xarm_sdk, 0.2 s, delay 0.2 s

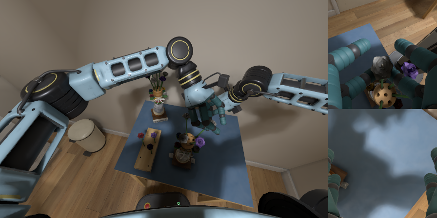R 452 -271 221, 30 8 -95, 26 -97 0, 112, tips 18 -65 131, 19 65 131, -19 64 131, -19 -65 131. L 301 -164 349, -61 -45 -66, -68 72 14, 27, tips 19 21 131, 19 -22 131, -19 -9 128, -19 8 128. Base. Camera 130 -8 649, 63 -5 -78, -7 -100 0
right.set_servo_cartesian([452.3, -270.7, 221.1, 179.9, -17.8, 15.2])
right.set_gripper_position(850)
right.move_thumb(18.1, -64.6, 131.4)
right.move_index(18.6, 64.6, 131.3)
right.move_middle(-18.6, 64.5, 131.2)
right.move_ring(-18.6, -64.9, 131.0)
left.set_servo_cartesian([300.8, -164.2, 349.0, 168.1, -47.9, -128.0])
left.set_gripper_position(205)
left.move_thumb(18.8, 21.5, 131.2)
left.move_index(18.6, -21.7, 131.0)
left.move_middle(-18.6, -8.6, 127.6)
left.move_ring(-18.6, 8.4, 127.8)
base.move(0.0, 0.0, 0.0)

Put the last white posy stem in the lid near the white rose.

right.set_servo_cartesian([452.3, -270.2, 221.1, 179.8, -17.8, 15.2])
right.move_thumb(18.2, -64.6, 131.5)
right.move_index(18.6, 65.4, 131.3)
right.move_middle(-18.6, 65.2, 131.3)
right.move_ring(-18.6, -65.1, 131.1)
left.set_servo_cartesian([300.5, -164.2, 340.5, 168.2, -47.7, -128.1])
left.set_gripper_position(207)
left.move_thumb(18.8, 21.7, 131.2)
left.move_index(18.6, -21.2, 131.1)
left.move_middle(-18.6, -4.6, 125.9)
left.move_ring(-18.6, 4.3, 126.1)
base.move(-0.1, 0.0, 0.0)
